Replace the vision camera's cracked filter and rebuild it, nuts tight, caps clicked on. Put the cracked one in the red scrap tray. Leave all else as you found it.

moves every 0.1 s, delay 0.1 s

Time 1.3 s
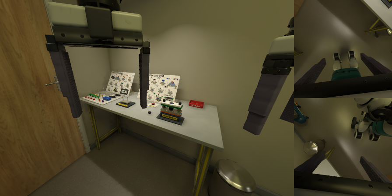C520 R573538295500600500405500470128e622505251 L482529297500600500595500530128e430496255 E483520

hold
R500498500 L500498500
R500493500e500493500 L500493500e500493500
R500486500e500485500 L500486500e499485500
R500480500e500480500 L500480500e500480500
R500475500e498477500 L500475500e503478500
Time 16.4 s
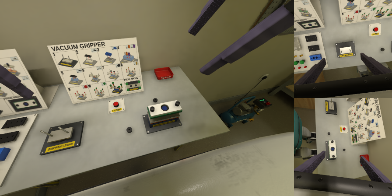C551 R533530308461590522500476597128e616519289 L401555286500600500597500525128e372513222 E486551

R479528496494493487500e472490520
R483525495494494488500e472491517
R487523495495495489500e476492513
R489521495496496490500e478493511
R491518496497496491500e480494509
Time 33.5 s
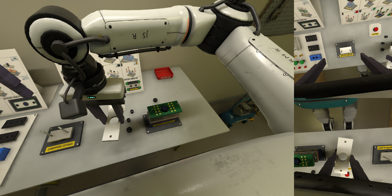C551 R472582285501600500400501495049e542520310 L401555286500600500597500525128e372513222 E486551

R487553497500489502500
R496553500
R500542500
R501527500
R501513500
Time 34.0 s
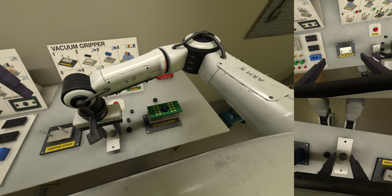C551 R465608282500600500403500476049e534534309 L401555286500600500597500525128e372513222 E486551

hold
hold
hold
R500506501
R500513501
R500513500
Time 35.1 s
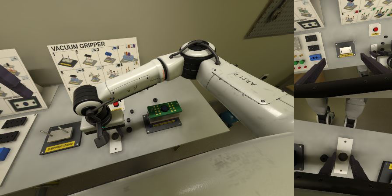C551 R465617282500600500403500476049e534538310 L401555286500600500597500525128e372513222 E486551

hold
hold
hold
R500492500
R500481500
R499466500
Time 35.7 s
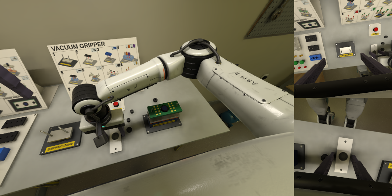C551 R465615282500600500403500476064e534538310 L401555286500600500597500525128e372513222 E486551

R500455500
R502448500500501500500
R506448502500504500506
R516453506500513499500
R528460510500523499500
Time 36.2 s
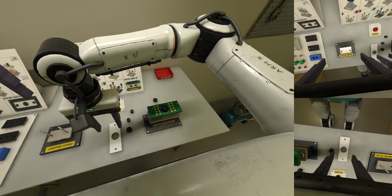C551 R467589283499600500402499481064e537525310 L401555286500600500597500525128e372513222 E486551

R539472514500531500500
R546485517500537500500
R550494519499541499500
R551498519499542499500
R551500519500542499500e556495495
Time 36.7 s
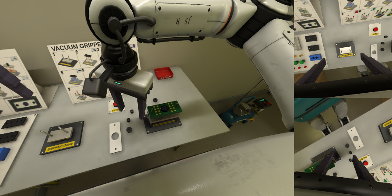C551 R490578292499600500411499546070e560517312 L401555286500600500597500525128e372513222 E486551

R551501518500542499500e555495490
R549501518500540499500
R544502516499536499500
R532509512499526499500
R520517507500516499500
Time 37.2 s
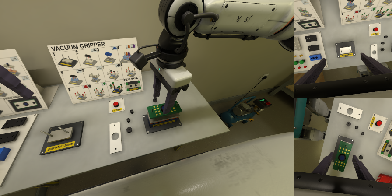C551 R516579301499600500466500594070e589517306 L401555286500600500597500525128e371513222 E486551

R509524504501507499500
R502527501500502500500
R500523500500500500500
R500515500500500500460
R500507500500500500460
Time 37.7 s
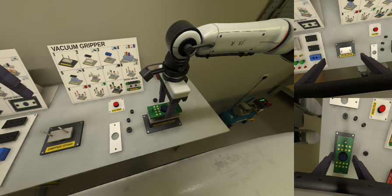C551 R520591303500600500476500597070e595524305 L401555286500600500597500525128e372513222 E486551

R500502500500500500460
R500500500
hold
hold
hold
R500500500500500500460
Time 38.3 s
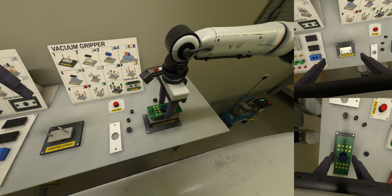C551 R520592303500600500476500597056e595525305 L401555286500600500597500525128e372513222 E486551

R500500500500500500490
R500500500500500500490
R500500500500500500490
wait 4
R500495500
R500488500
R500479500
R501473500e499485497
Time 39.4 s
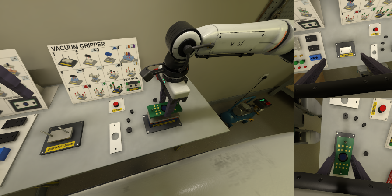C551 R520590303500600500476500597055e595524305 L401555286500600500597500525128e372513222 E486551

R507474500e508485493
R518479501e516492489
R534488502
R548496503
R555500503
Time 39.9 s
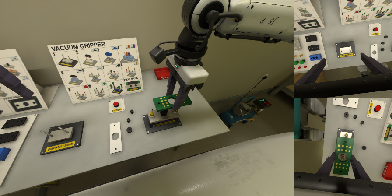C551 R528578303500600500476500597055e603519300 L401555286500600500597500525128e372513222 E486551

R557502503
R555510503
R551520502
R540534502
R527545502
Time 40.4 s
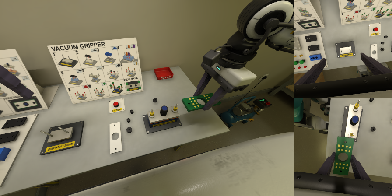C551 R558583305499600500476500597055e627530277 L401555286500600500597500525128e371513222 E486551

R513552501
R504551501
R501540500
R500525500
R499512500
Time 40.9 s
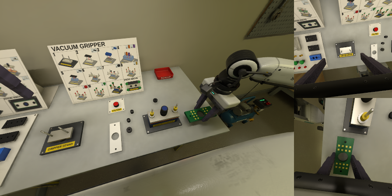C551 R566608306500600499476501597055e631536270 L401555286500600500597500525128e372513222 E486551

hold
hold
hold
hold
R500506500
R500513500
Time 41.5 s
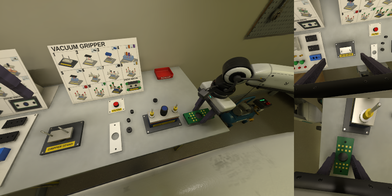C551 R566611306500600500476500597055e631537270 L401555286500600500597500525128e372513222 E486551

R500513500
R500510500501500500515
R501506500
hold
R500500500
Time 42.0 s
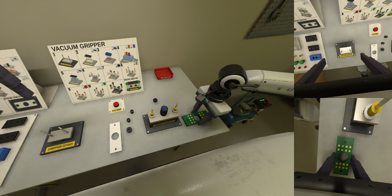C551 R566617306500600501476500597055e631538270 L401555286500600500597500525128e372513222 E486551

hold
hold
hold
hold
R500492500
R500481500
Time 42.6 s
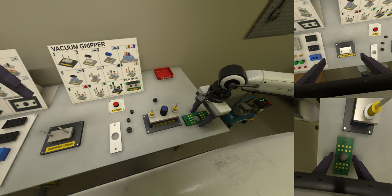C551 R566617305500600500476500597070e631538270 L401555286500600500597500525128e372513222 E486551

R500466500
R499454500
R498449500e498488503 Le500500500
R494449499499500500464
R483452498
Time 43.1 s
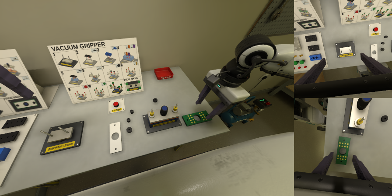C551 R565594306500600501476499597070e631534269 L401555286500600500597500525128e372513222 E486551

R471460497
R459473496
R450485495e464479543
R446494495e459480542
R446498495e456483538
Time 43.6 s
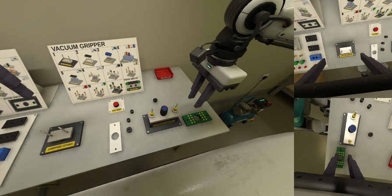C551 R544578303501600500476500597034e619525287 L401555286500600500597500525128e372513222 E486551

R446500494e453486534
R446501494e450488530
R447501495e450490525
R451502496e453492519
R464509497
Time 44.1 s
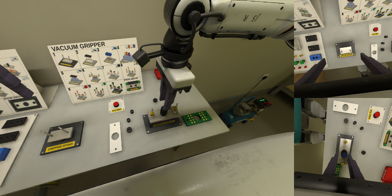C551 R518578300501600500476500597034e592517305 L401555286500600500597500525128e372513222 E486551

R478518498
R490530499
R497538500
R500532500
R500521500
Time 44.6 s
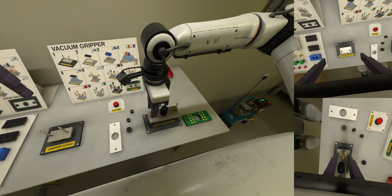C551 R507592299500600500476500597034e581521310 L401555286500600500597500525128e372513222 E486551

R500510500
hold
hold
R500500501500500500466
hold
R500500500
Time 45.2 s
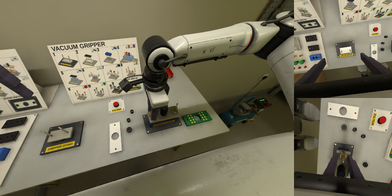C551 R507596299500600500476500597034e581524311 L401555286500600500597500525128e372513222 E486551

hold
hold
hold
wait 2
R500492500
R500482500
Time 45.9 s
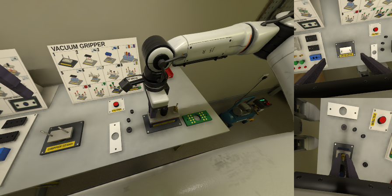C551 R507596299500600500476500597015e581524311 L401555286500600500597500525128e372513222 E486551

R500470500
R499464499
R495469494e494480497
R488478487
R477489477
